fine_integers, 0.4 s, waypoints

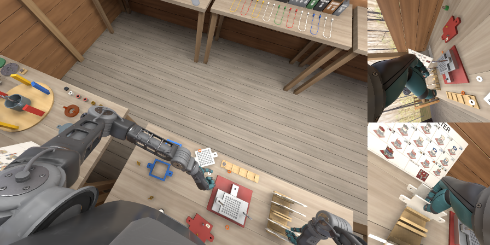R 182 -607 110, 1 0 -100, -100 -3 -1, 2, tips 15 37 125, 21 56 125, 4 54 126, -12 54 122. L 231 -120 214, 42 -65 -64, 84 54 1, 29, tips 15 -16 124, 15 -77 125, 6 -44 74, -10 -41 66. Base. Camera 208 24 923, 30 15 -94, 44 -90 0
18218,-60712,11035,-22544,21772,-33,222,1506,3744,12507,2084,5557,12538,361,5376,12583,-1231,5353,12234,23118,-12040,21449,11180,20255,-5116,2935,1506,-1615,12408,1470,-7748,12543,635,-4353,7385,-978,-4057,6574,0,0,0

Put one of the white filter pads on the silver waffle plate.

18220,-60707,11240,-22540,21775,-35,0,1605,5023,12062,2091,5022,12375,417,4899,12351,-1237,5122,12150,23117,-12035,21447,11105,20415,-5109,2931,1517,-1676,12415,1468,-7737,12545,636,-4309,7350,-976,-4057,6584,3,11,-5
